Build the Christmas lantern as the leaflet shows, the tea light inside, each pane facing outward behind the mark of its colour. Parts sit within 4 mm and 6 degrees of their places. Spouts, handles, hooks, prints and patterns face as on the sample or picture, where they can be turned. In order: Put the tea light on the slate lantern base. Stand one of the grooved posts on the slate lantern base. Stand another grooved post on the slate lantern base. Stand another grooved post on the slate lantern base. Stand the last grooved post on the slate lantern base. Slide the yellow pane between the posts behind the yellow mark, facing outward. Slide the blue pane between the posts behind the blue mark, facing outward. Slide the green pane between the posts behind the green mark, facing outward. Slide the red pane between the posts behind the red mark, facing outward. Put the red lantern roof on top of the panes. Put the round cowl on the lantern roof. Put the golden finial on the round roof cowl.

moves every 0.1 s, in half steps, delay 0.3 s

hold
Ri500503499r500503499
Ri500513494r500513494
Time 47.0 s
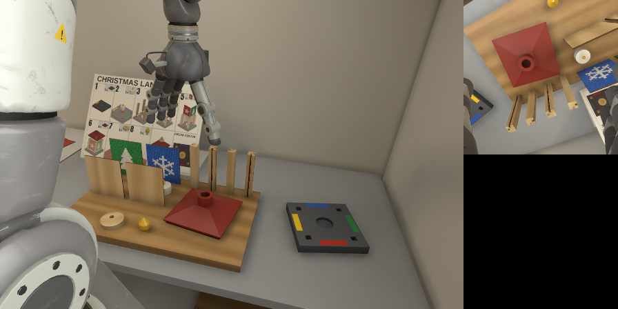C528 R476567410500600500426500567152t500408676i530590678m500590678r470590678e469456321

Ri500521490r500521490
Ri500528482r500528482
Ri500521485r500521485
Ri500512490r500512490
hold
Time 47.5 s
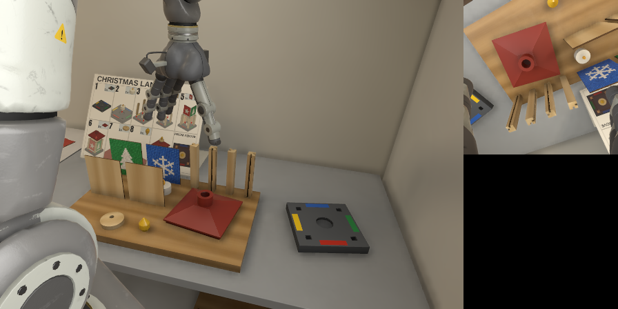C528 R476567410500600500426500567152t500408676i530606671m500590678r470606671e469456321

Ri500508494r500508494
Rt500501500i500507494m500499500r500507494
R495498504500496500500t500509500m500491500
R489494514500490500500t500512500m500488500
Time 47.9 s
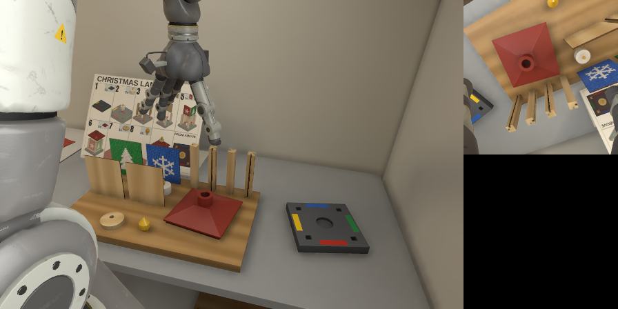C528 R476567410500600500426500567152t500407676i530618663m500590678r470618663e469456321

R478506526500480500500t500511500m500489500
R466530538500472500500t500509499m500490499
R463548543500468500500t500508499m500489499
R462554544500466500500t500507500m500489500
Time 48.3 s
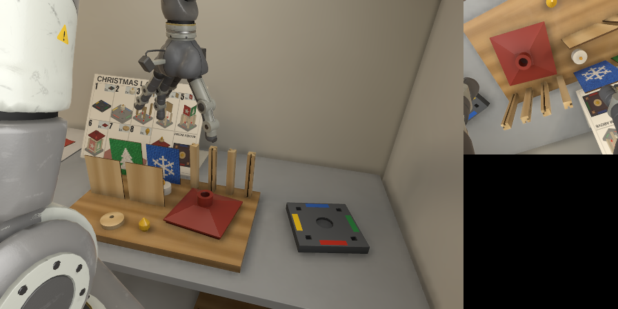C528 R474566412500600500422500563140t500416677i530625657m500580679r470625657e469456322

R462558544502466501500t500507500m500488500
R465562544502466501500t500507500m500488500
R464570541502468501500t500507500m500488500
R466580538503470499500t500508500m500488500
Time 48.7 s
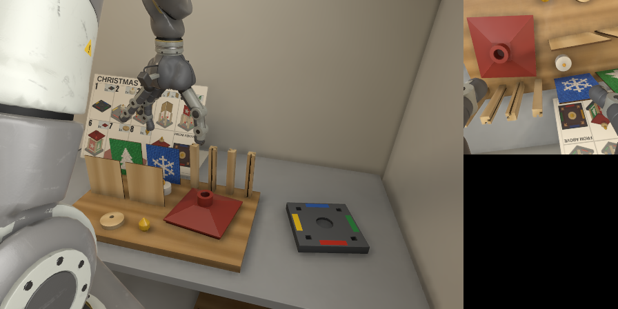C528 R466577422500600499409500542119t500425676i530625657m500568678r470625657e471461333

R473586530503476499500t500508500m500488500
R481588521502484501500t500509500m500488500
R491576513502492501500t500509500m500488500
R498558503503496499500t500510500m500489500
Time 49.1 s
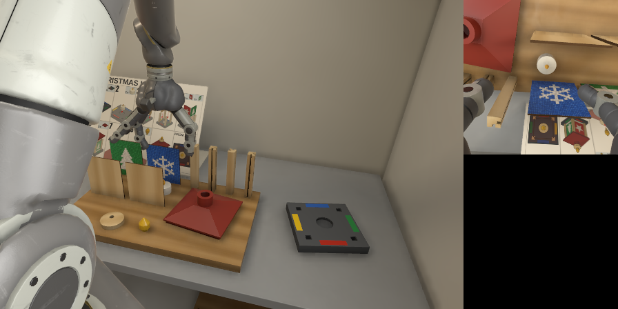C528 R458593431500600499402500519097t500433676i530625657m500553678r470625657e472471346

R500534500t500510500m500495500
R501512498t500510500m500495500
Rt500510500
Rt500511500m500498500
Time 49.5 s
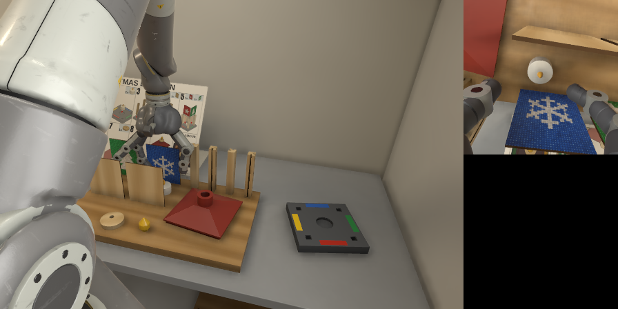C528 R456608433500600500401500512074t500443676i530625657m500540678r470625657e473479356

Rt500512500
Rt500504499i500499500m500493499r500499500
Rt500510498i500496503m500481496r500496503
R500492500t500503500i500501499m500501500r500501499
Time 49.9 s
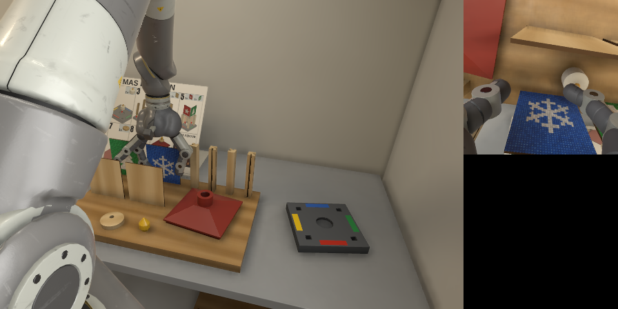C528 R457609433500600500401500513062t500452676i530625657m500537678r470625657e473480356

R500468500m500506501
R499438502
R494414501
R482414505500500500500
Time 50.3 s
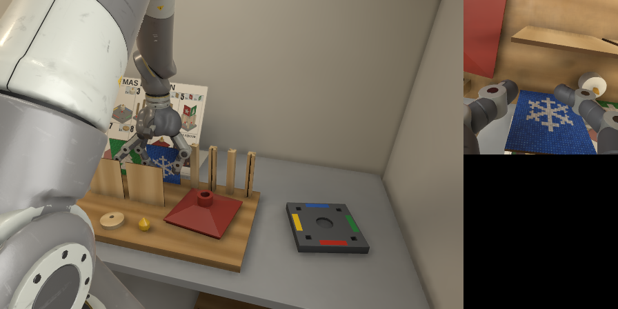C528 R456608433500600500401500513044t500461676i530623658m500529677r470623658e473479356

R458444513506500499500
R444486521508500498500
R450540518506500499500
R465582513504500500500
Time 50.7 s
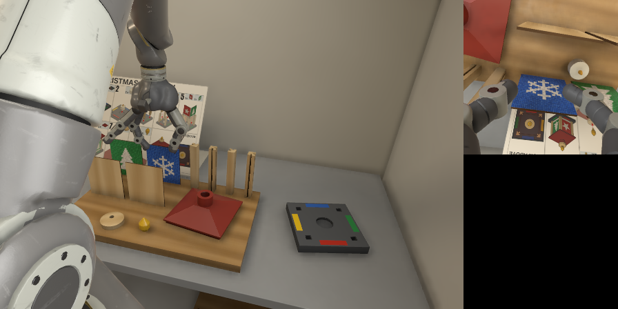C528 R454591434500600502401500513053t500461676i530625656m500537678r470625656e471473349

R478602508
R486598503503500499500
R494584501
R500570500
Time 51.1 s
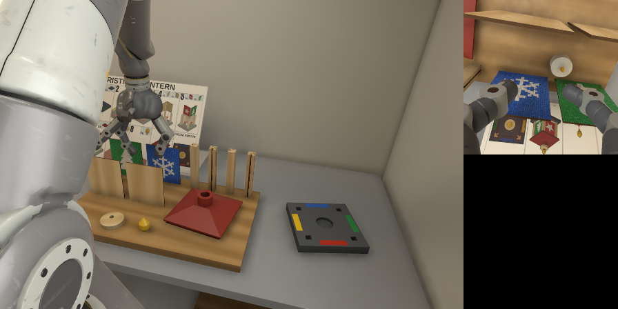C528 R445599438501600506401500513053t500461676i530625656m500537678r470625656e467476354

R501554498
R501538498
R504528498
Rm500504503
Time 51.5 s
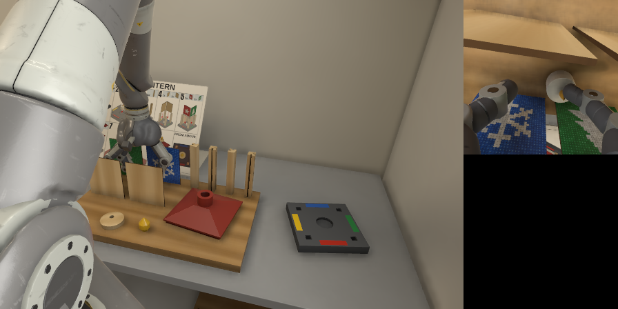C528 R443619438501600506401500513052t500461676i530625656m500536677r470625656e465485362

Rm500505504
Rm500506505
R505518496m500507506
R505506496
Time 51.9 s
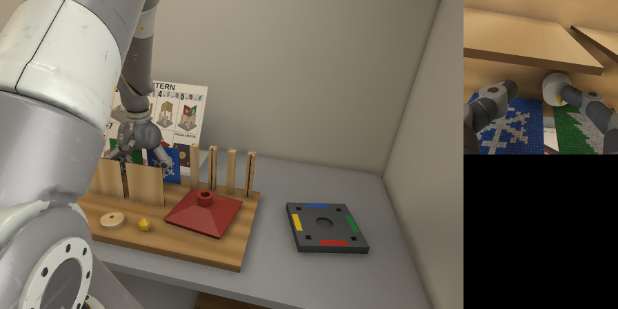C528 R442620439499600508401498512049t500461676i530625656m500533675r470625656e466486363

R505494496m500508506
R502484497
R498474499m500506502
R500468500m500499498
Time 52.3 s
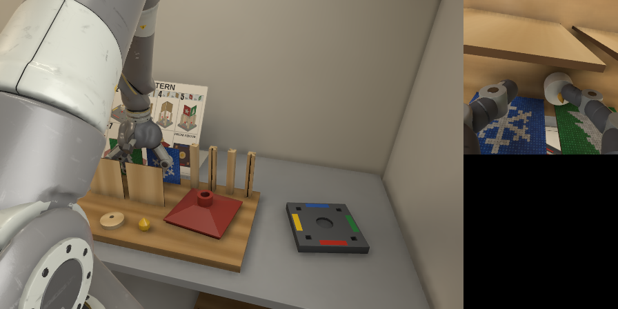C528 R443619438499600507401498513051t500461676i530625656m500535678r470625656e467486362

R500470500m500496497
R500484500
hold
Rm500499499
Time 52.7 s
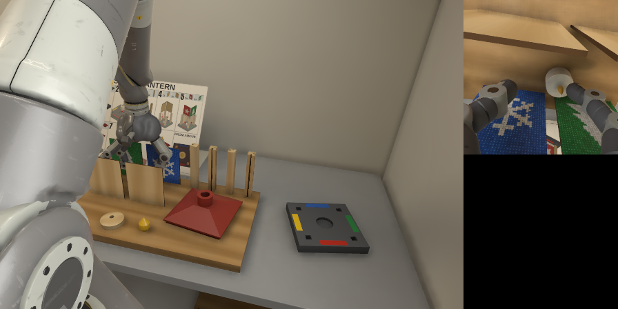C528 R443613438501600507401500513056t500461676i530625656m500541680r470625656e466483360

hold
R497494501
R492480505502496501500
R483476508504492500500
R471504515510488499500
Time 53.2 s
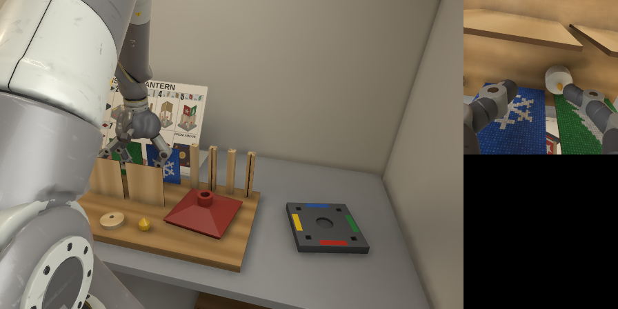C528 R443612438501600507401500513053t500461676i530625656m500537678r470625656e466482359

R466538519510486499500
R478554512506490499500
R495550504
R500542500
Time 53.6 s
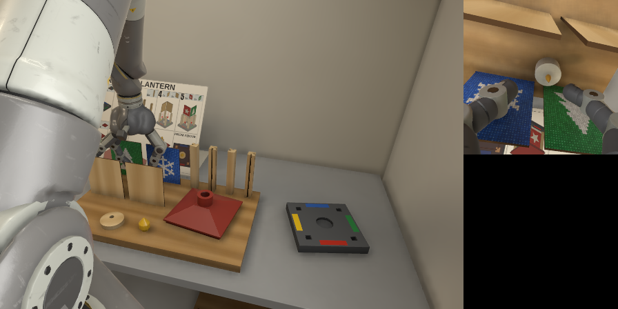C528 R439609440501599511400500507053t500461676i530625656m500537678r470625656e464481359

R500532500502500501500
R500516500
R501504498
hold
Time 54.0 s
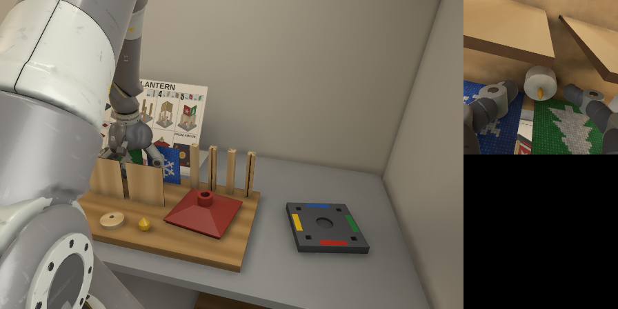C528 R436621442501599513400500503053t500461676i530625656m500537678r470625656e462487363

hold
Rt500506500m500495500
hold
hold
Rt500506499m500495500
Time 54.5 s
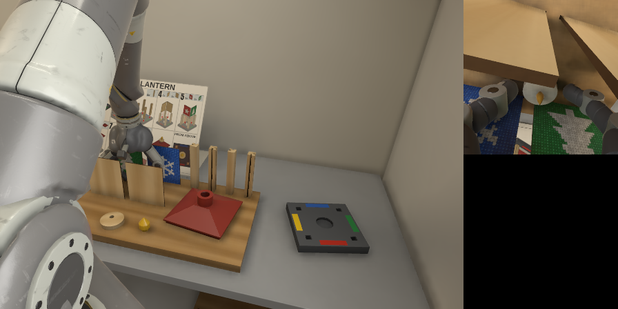C528 R436623442500599514400500502053t500461676i530625656m500537678r470625656e462488364

Rt500506499m500495500
Rt500506500
Rt500501500m500499500
Rt500502500i500498502m500496499r500498502
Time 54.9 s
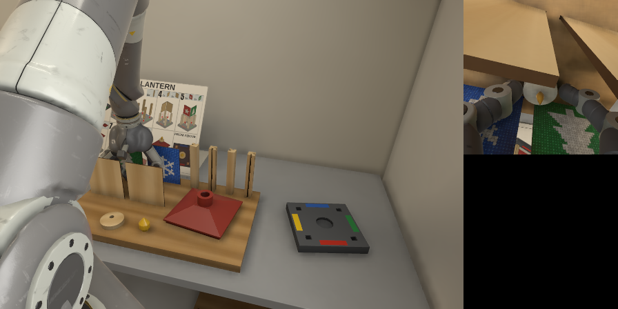C528 R436623442500599514400500502040t500467676i530625656m500531678r470625656e462488364

Rt500504499i500493506m500492498r500493506
hold
R501494498t500505498i500492506m500492498r500492506
R501472498t500506498i500492506r500492506
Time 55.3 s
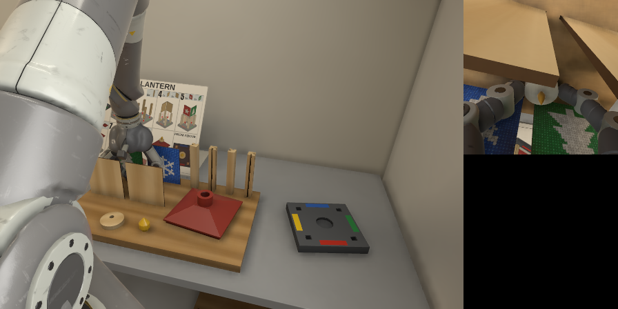C528 R436623442500599514400500502037t500469676i530625657m500530678r470625657e462488364

R500444500i500492506r500492506
R500418500t500505499i500492505m500492498r500492505
R500402500i500492505r500492505
R504396498i500493505r500493504
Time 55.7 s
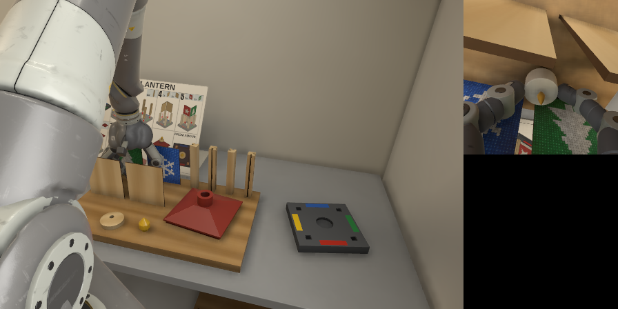C528 R436618442500599514400500503035t500470676i530615665m500529678r470615665e463486363

R510398495i500492504r500492504
R521400490
R538408482500502500500i500498501r500495503
R559428471i500499501
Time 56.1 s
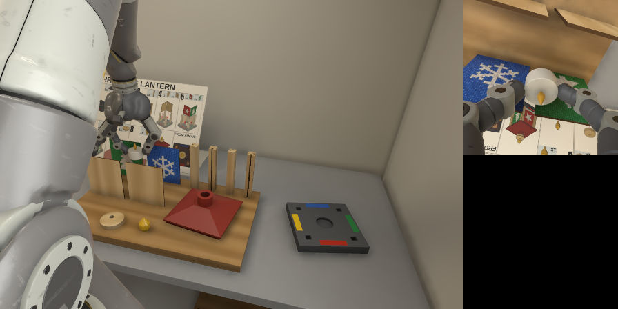C528 R437597442500599514400500502036t500470676i530606671m500529678r470606671e464477354

R577454462498504499500
R588482457497504501500
R591506454497504501500
R593520455
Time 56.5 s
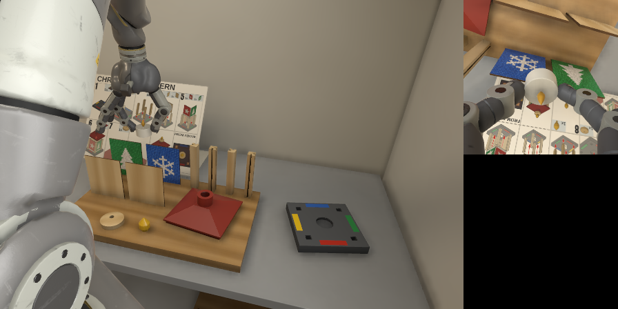C528 R447579436500599515400500503036t500470676i530602673m500529678r470600674e468467342

R592526457500504500500
R593528460
R594526461498504499500e521496483
R595528464498504499500
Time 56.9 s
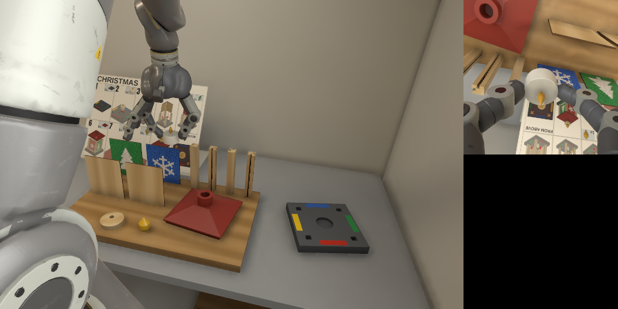C528 R467581427500599514400500506036t500470676i530600674m500529678r470600674e474462333

R596528466498504499500
R597528468500504500500
R598526470501504498500
R597526475501504498500
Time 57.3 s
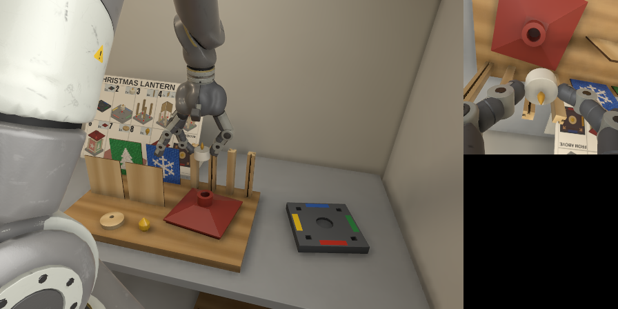C528 R488587418501599513400500509036t500470676i530600674m500529678r470600674e480461329

R596528476500504500500
R600528479498504499500
R600526481498504499500
R599526483500504500500
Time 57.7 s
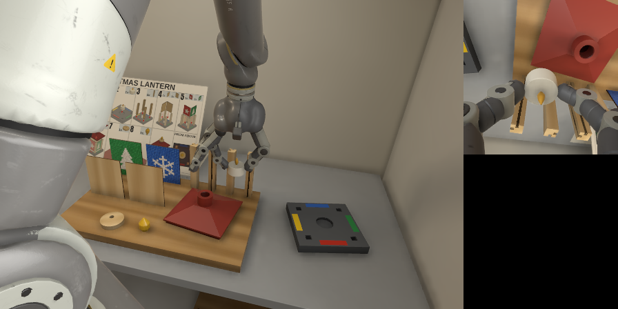C528 R509593412501599514401500512036t500470676i530600674m500529678r470600674e488463327

R600528486501504498500
R601528487501504498500
R600530489501504498500
R599534490501504498500
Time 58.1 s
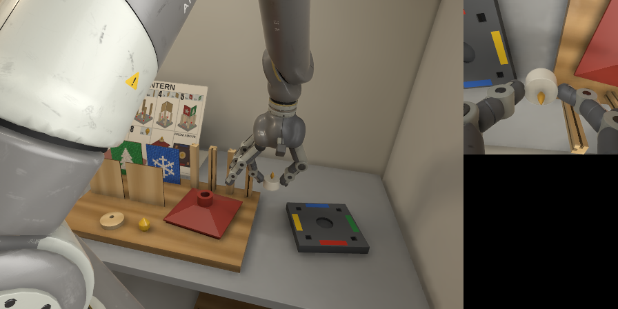C528 R532599408502599513401500515036t500470676i530600674m500529678r470600674e499468328

R594540491501504498500
R584550492
R565554492500502500500
R535550497
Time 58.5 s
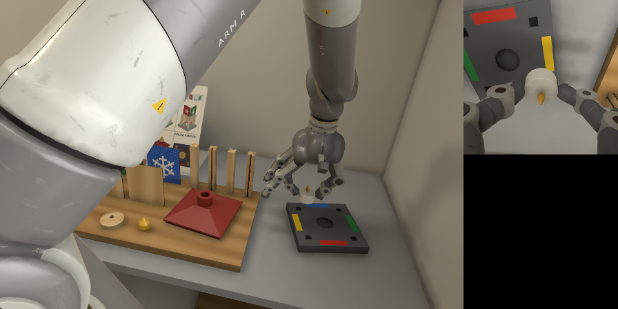C528 R554606406502599513402500518036t500470676i530600674m500529678r470600674e511476329

R513538499
R500518500
R500504500
hold
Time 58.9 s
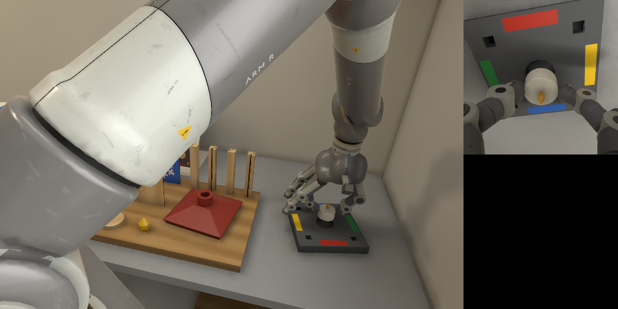C528 R565618404502599513402499519036t500470676i530600674m500529678r470600674e521487331

hold
R500508500
R502514501
R503514499
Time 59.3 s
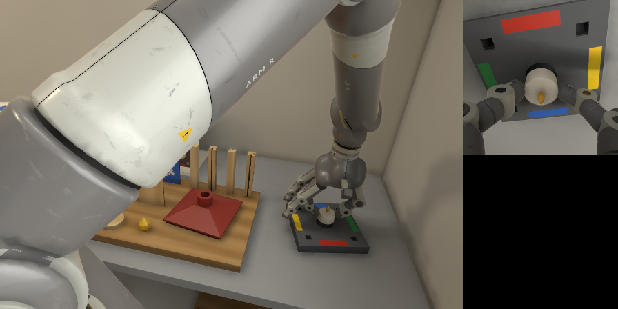C528 R566619404502599513402500519036t500470676i530600674m500529678r470600674e522488332

R501510498
R500510500
R499510502
R500506500
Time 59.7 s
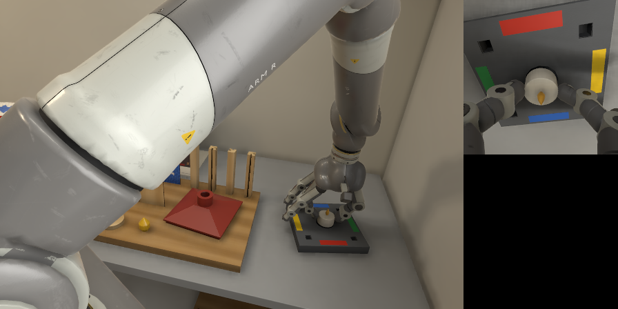C528 R566622404502599513402500519036t500470676i530600674m500529678r470600674e522489332

hold
hold
hold
Rt500504499m500494499
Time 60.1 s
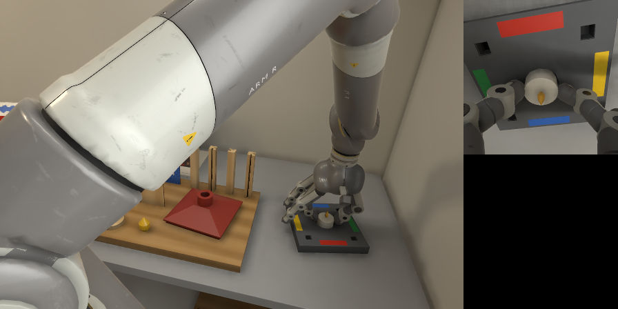C528 R566623404502599513402500519036t500470676i530600674m500529678r470600674e523490333

R500498500t500501500m500498500
Rt500499500m500501500
R500496500t500498500m500502500
Rt500496500m500503500
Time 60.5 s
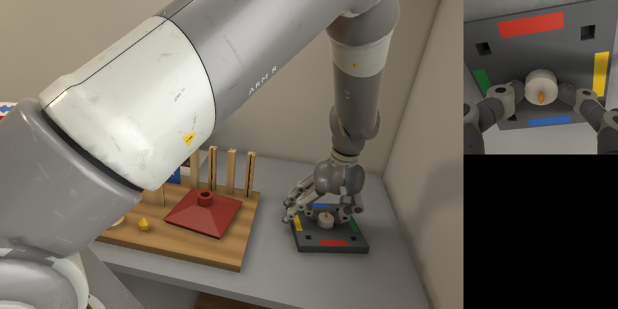C528 R566623404502599513402500519036t500470676i530600674m500529678r470600674e523490333

Rt500495500m500504500
Rt500493500i500512493m500506500r500512493
Ri500516490r500516490
Ri500519487r500516490
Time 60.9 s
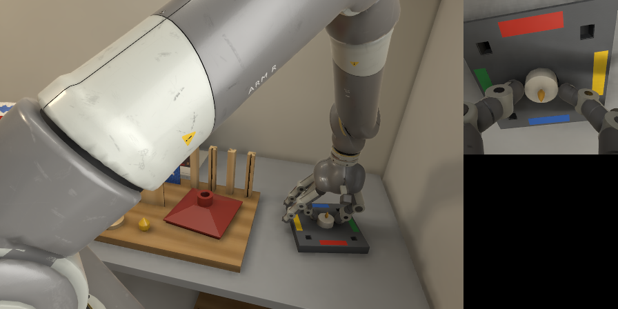C528 R566623404502599513402500519041t500467676i530600674m500532678r470600674e523490333

R500496500t500505500i500516488m500494500r500516487
R500470500t500505500m500494500r500511491
R497438501t500505500
R494410501502502501500t500505500m500494500
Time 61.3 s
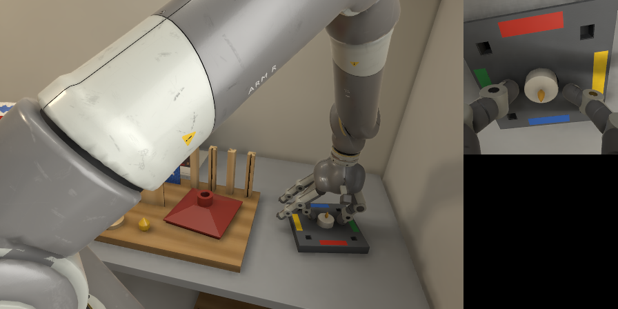C528 R566623404502599513402500519052t500462676i530617664m500537678r470615665e523490333

R488398504501508503500t500501500m500498500
R474396511498514503500t500504499i500499500m500493498r500497503
R460402517498522503500t500503500i500502498m500498500r500501500e444452497
R446420525500530504500t500503499i500501499m500496499r500499501
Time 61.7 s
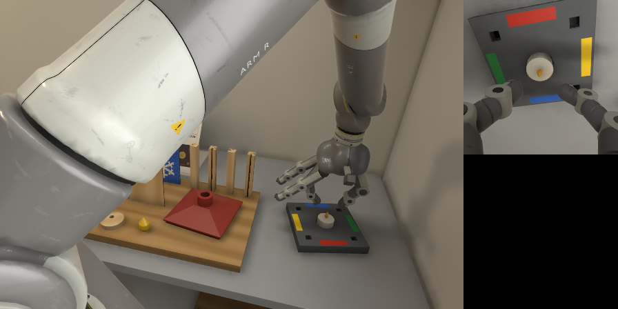C528 R565608404502599514402500520039t500467676i530623659m500529678r470624657e519483329

R438438526500534504500t500505499i500500499m500494499r500496503
R435460527500536504500t500501500i500505496m500501500r500501499
R434474529500536504500r500505496
R432486528498536506500i500503497r500506494
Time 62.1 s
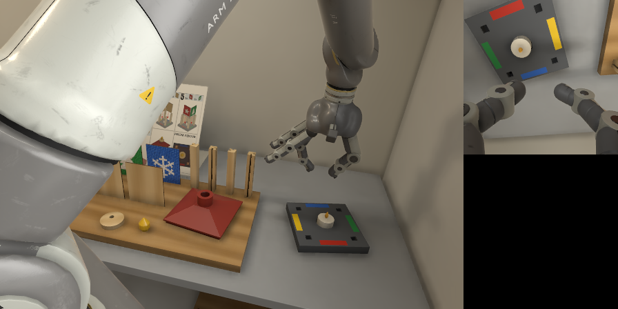C528 R557589408502599513406498535033t500470676i530621661m500526678r470624658e508473327

R432492528498538506500i500505496
R434496529500538504500
R434496529501536503500i500503497r500501499
R435496527500536504500i500504496
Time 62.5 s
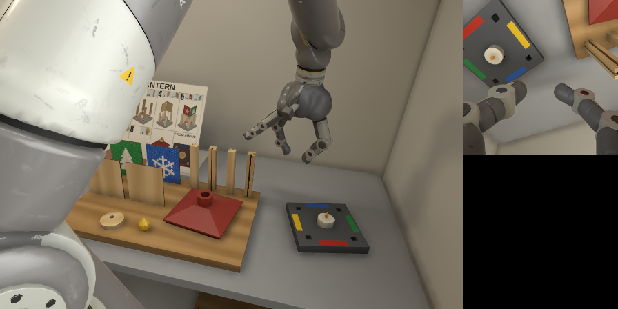C528 R540583415502599512422494563032t500471675i530621661m500526678r470623658e498468329

R433496526500536504500
R434496529500536504500i500503497
R434496529502536504500
R432496528502536504500
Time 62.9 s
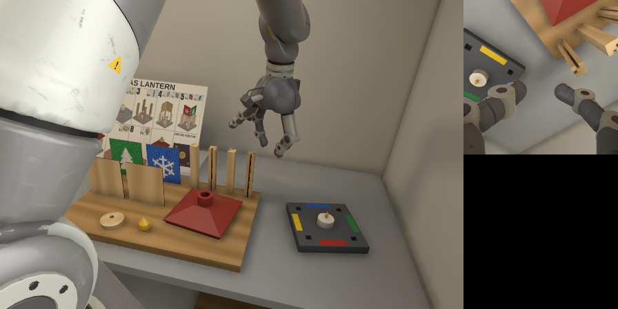C528 R526582421503599511444492582032t500471676i530621661m500527678r470625657e490467333

R433496526500538504500i500503497
R434496529500538504500
R434498529500536504500i500503497
R433498526501536503500i500503497
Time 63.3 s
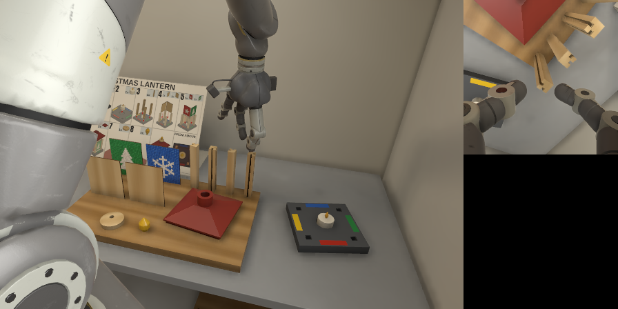C528 R513581426503599511466491594032t500471676i530620661m500527678r470625657e483466336

R433498526501536503500i500503497
R434502529501536503500i500503497
R434508529502536504500
R435520527502536504500
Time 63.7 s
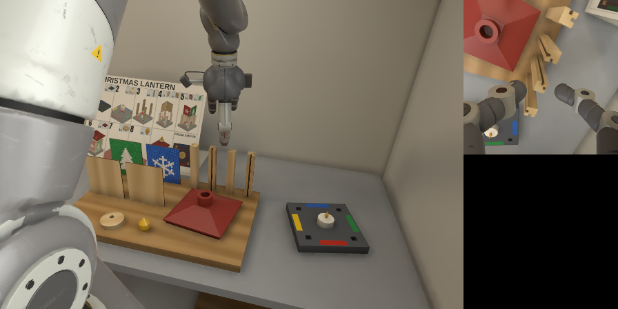C528 R496580433503599510498490600032t500471676i530618663m500527678r470625657e475467340

R440530523501534503500
R461544516501522503500
R486550507
R500548500
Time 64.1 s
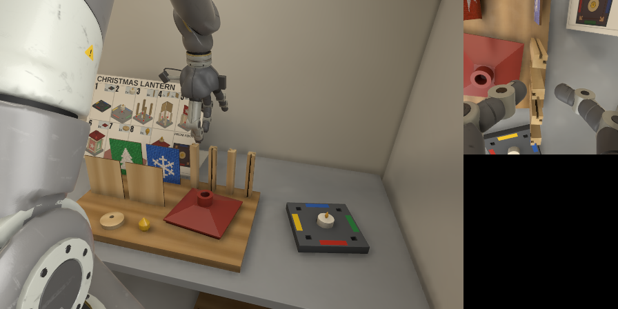C528 R482584439503599509526490596032t500471676i530616665m500527678r470625657e468469345

R501542498500500500500i500506495
R498524499
hold
Ri500505496
